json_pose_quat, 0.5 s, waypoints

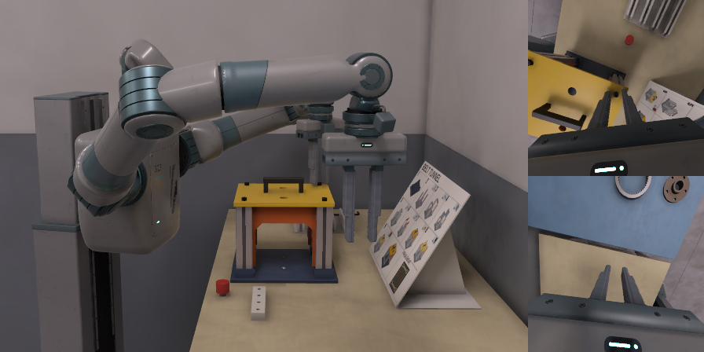R 646 -447 277, 0 0 -100, -96 -28 0, 26. L 480 247 221, 0 0 -100, 75 67 0, 26. Base. Camera 719 -1487 580, -22 96 -20, 97 22 0
{"right": {"position": [0.646, -0.447, 0.277], "rotation": [0.000, 0.801, -0.599, -0.001], "gripper": 0.026}, "left": {"position": [0.480, 0.247, 0.221], "rotation": [0.001, -0.409, -0.913, 0.000], "gripper": 0.026}, "base": [0.000, 0.000, 0.000]}

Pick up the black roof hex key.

{"right": {"position": [0.646, -0.448, 0.277]}, "left": {"position": [0.482, 0.303, 0.237], "rotation": [0.002, -0.158, -0.987, 0.000], "gripper": 0.023}}
